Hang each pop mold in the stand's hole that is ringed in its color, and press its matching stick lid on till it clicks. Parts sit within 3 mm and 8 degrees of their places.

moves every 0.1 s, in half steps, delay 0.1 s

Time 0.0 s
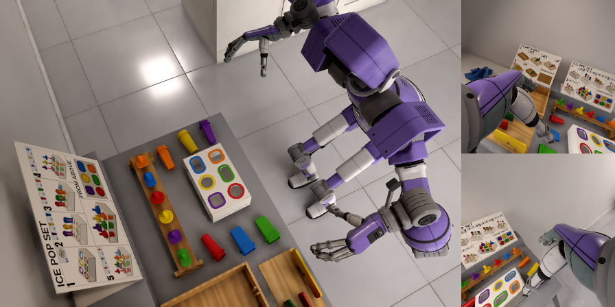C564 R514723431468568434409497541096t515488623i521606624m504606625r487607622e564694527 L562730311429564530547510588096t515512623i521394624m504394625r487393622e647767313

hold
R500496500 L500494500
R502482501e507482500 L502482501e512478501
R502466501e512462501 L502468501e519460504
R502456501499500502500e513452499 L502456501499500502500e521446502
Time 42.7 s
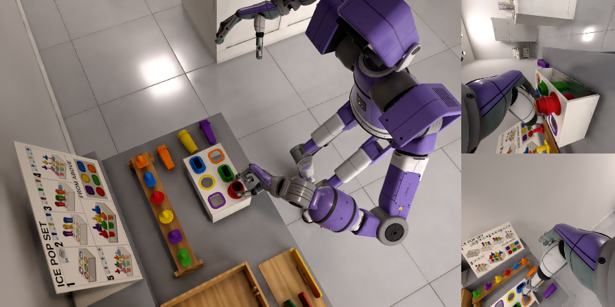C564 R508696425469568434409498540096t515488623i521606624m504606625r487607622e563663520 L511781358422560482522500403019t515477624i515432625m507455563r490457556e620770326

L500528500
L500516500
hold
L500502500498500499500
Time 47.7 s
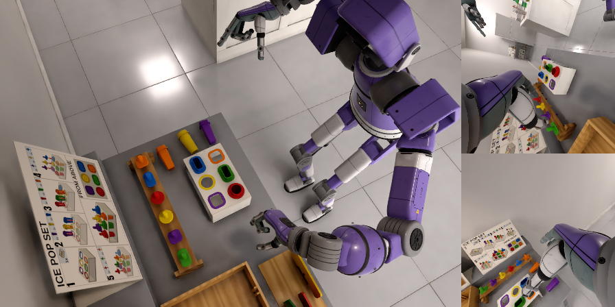C564 R510697424476564427409510539072t515488623i515606624m506543575r490540566e562666522 L523749312440579486523500403032t515486624i515420626m507457574r490460566e615744311

R522506486465498463500e488530521
R526502484459498457500e483538525
R528494481452498450500e481546528
R532484478445498442500e478552528
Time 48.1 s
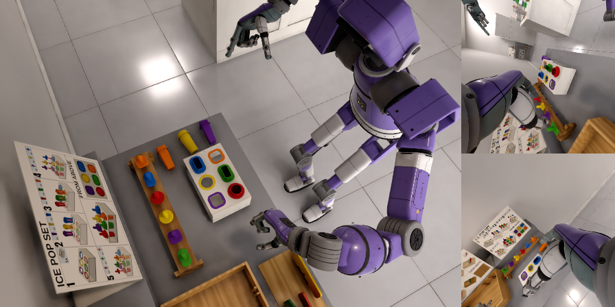C564 R516697420493545411417547530072t515488623i515606624m506543575r490540566e559674527 L523749312440579486523500403032t515486624i515420626m507457574r490460566e615744311

R532472478438498435500e478560528
R529458483434498430500e476566527
R523444492431496423500e473574525
R512430501429496419500e474576521
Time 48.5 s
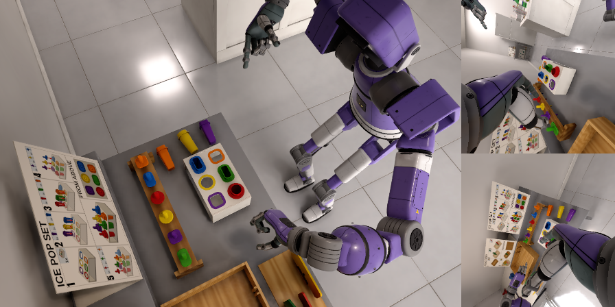C564 R523687415506497400453588495072t515488623i515606624m506543575r490540566e554688533 L523749312440579486523500403032t515486624i515420626m507457574r490460566e615743311

R498422510424496413500e473584518
R483416525421494406500e474590513
R464418541422492402500e474596509
R445430554424490399500
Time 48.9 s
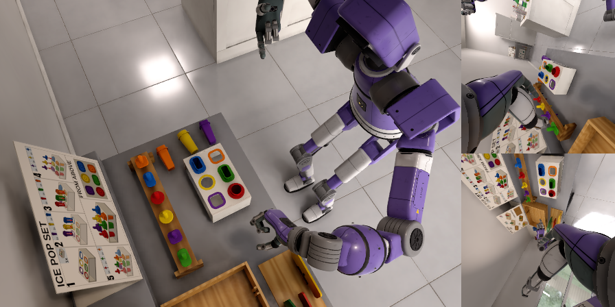C564 R520668419487444419516580442072t515488623i515606624m506543575r490540566e548706536 L523749312440579486523500403032t515486624i515420626m507457574r490460566e615744311

R427446564426488393500
R411468569428484389500
R400494567430480391500
R394522558432476387500
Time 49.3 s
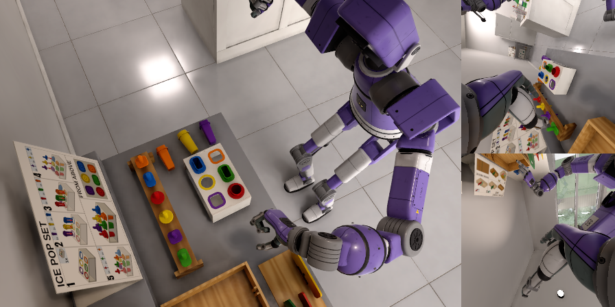C564 R501657435440437451561503421072t515488623i515606624m506543575r490540566e543728533 L523749312440579486523500403032t515486624i515420626m507457574r490460566e615744311

R392550547436472385500
R387578533439470385500
R389602513447468388500e485586451
R386634489452468379500e482582441
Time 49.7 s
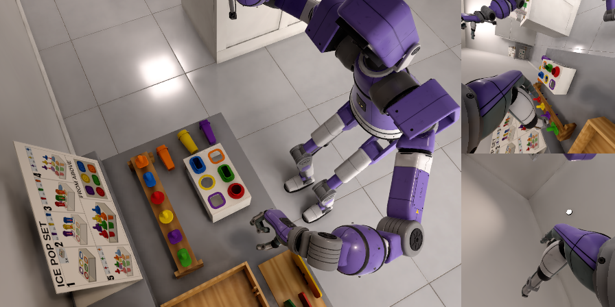C564 R476672444413483454540422452072t515488623i515606624m506543575r490540566e540746525 L523749312440579486523500403032t515486624i515420626m507457574r490460566e615744311

R387670463463470374500e480568438
R401690443479474379500e474552436
R422696434497478388500e470534438
R448690435510480402500e470516445
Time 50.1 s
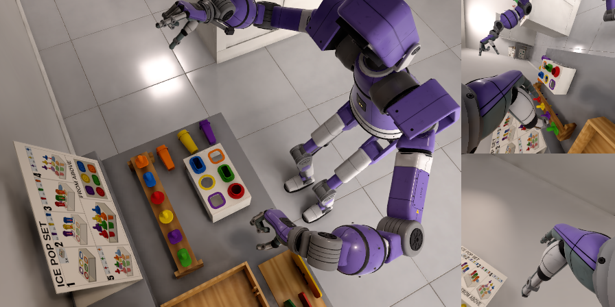C564 R454712434439543434464410474072t515488623i515606624m506543575r490540566e535758512 L523749312440579486523500403032t515486624i515420626m507457574r490460566e615744311

R472678442519482413500e470504455
R493656454522484426500e473496462
R508632467523486436500
R518612474523486443500
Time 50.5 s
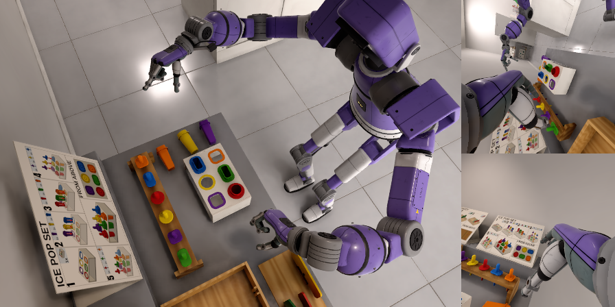C564 R451750422487576436423452458072t515488623i515606624m506543575r490540566e529758502 L523749312440579486523500403032t515486624i515420626m507457574r490460566e616743311

R524592480521486452500
R525570488517488461500
R525556493514490469500e486490485
R521540495512490476500e488490489
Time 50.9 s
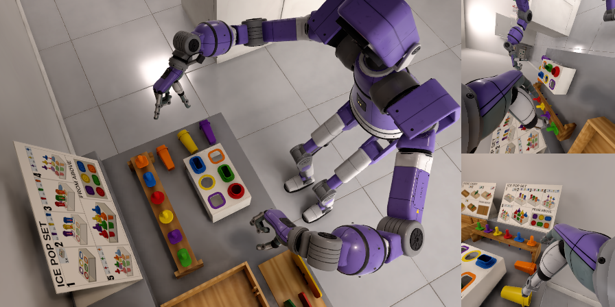C564 R458770419521583448417487445072t515488623i515606624m506543575r490540566e525757497 L523749312440579486523500403032t515486624i515420626m507457574r490460566e616743311

R516526499508494481500e490492490
R509516497505496489500
R504508498502498497500
hold
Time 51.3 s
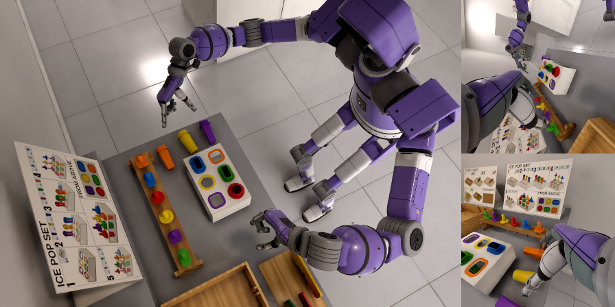C564 R462775418533582454419499441072t515488623i515606624m506543575r490540566e524756496 L523749312440579486523500403032t515486624i515420626m507457574r490460566e615743311

hold
R499502502
R499516502t500506502i500494502
R499534502t500511502i500489502
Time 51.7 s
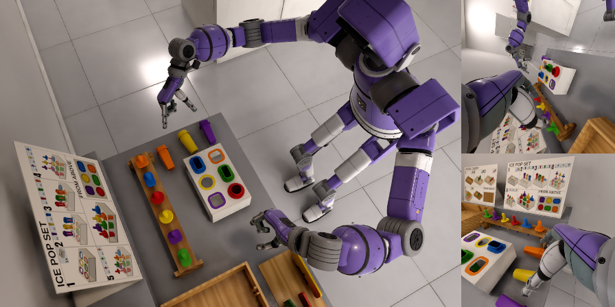C564 R461777418533582454419500441070t515489623i515604624m506543575r490540566e524756496 L523749312440579486523500403032t515486624i515420626m507457574r490460566e615743311

R502556501501500498500t500511501i500488501
R500568500t500511500i500489500
R500560500t500509499i500490499
R500544500t500510500i500489500
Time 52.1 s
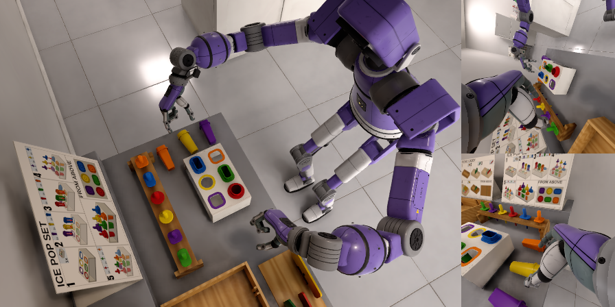C564 R462789418534582454419501441046t515504625i515588625m506543575r490540566e527761494 L523749312440579486523500403032t515486624i515420626m507457574r490460566e615744311

R502524501t500511500i500495500
Rt500504500i500495500
Rt500503500i500496500
Rt500502500
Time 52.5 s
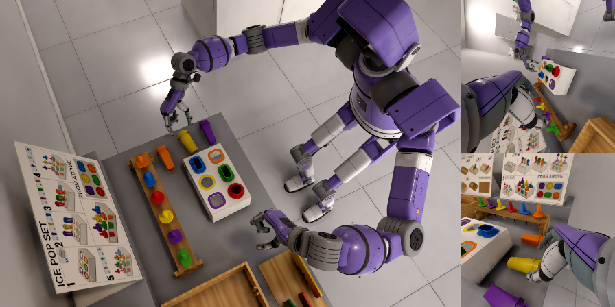C564 R462792418534582454419500441034t515512625i515580625m506543575r490540566e527762494 L523749312440579486523500403032t515486624i515420626m507457574r490460566e615743311

Rt500498500i499500500
R500502500t500507499i500492499m500500499r500500499
R500512500t500501500i500498500
R500524500t500509499i501493499m500500498r500500498
R500534500t500499500i500504500m500500501r500500501
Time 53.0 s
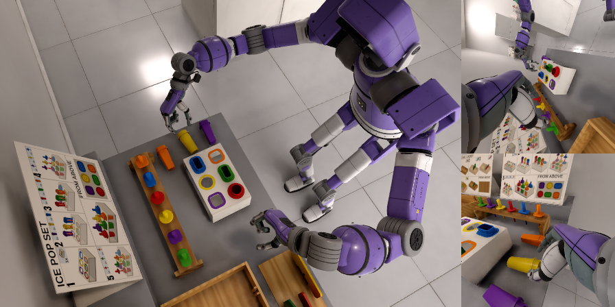C564 R462794418534582454419500441028t515516624i515574625m506543574r490541566e528763493 L523749312440579486523500403032t515486624i515420626m507457574r490460566e615743311

R500542500r500500501
R499534502
R498520499
R498510499
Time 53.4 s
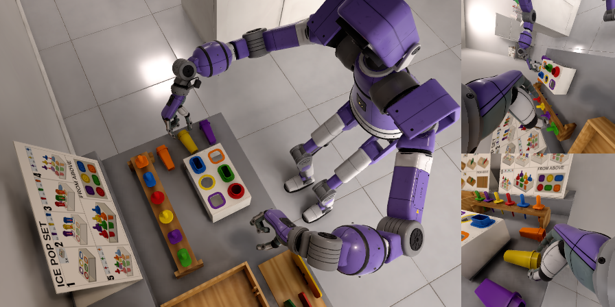C564 R462801418534582454419500441029t515516624i515578625m506543575r490541566e529765492 L523749312440579486523500403032t515486624i515420626m507457574r490460566e615743311

R500504500
hold
hold
Rt500503500i500498500
Rt500505500i500495500
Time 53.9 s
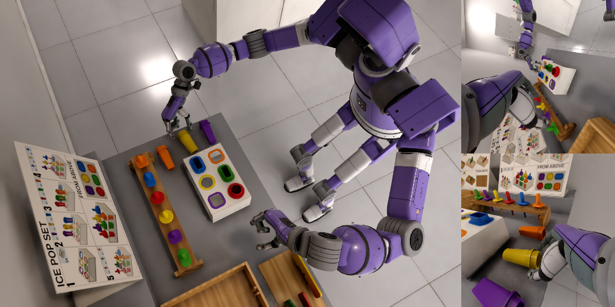C564 R462802418534582454419500441029t515516624i515577625m506543575r490541566e529765492 L523749312440579486523500403032t515486624i515420626m507457574r490460566e615743311

Rt500505500
Rt500504500i500496500
Rt500504500i500496500
hold
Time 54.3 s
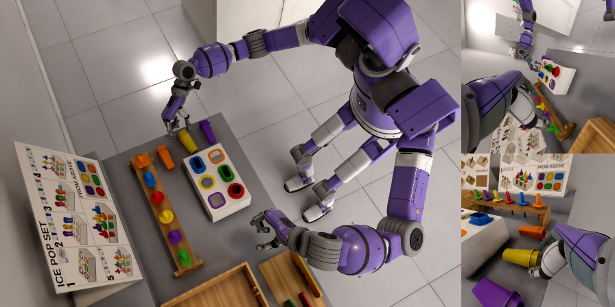C564 R462802418534582454419500441020t515522624i515572625m506543575r490541566e529765492 L523749312440579486523500403032t515486624i515420626m507457574r490460566e615743311

Rt499500500i500499500
Rt500506499i501494499m500500499r500500499
Rt501514497i502487497m500500497r500500497
Rt502520495i502481495
R500498500502500501500m500500497r500500497
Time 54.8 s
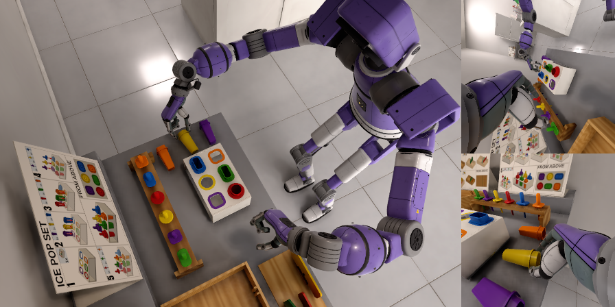C564 R462802418534582454419500441018t515524624i516570625m507543573r490541564e529765492 L523749312440579486523500403032t515486624i515420626m507457574r490460566e615744311

R500490500t502519495i502481495m500500497r500500497
R501476498501498503500m500500497r500500497
R503450492504492512500m500500497r500500497
R506428487508486523500m500500497r500501497
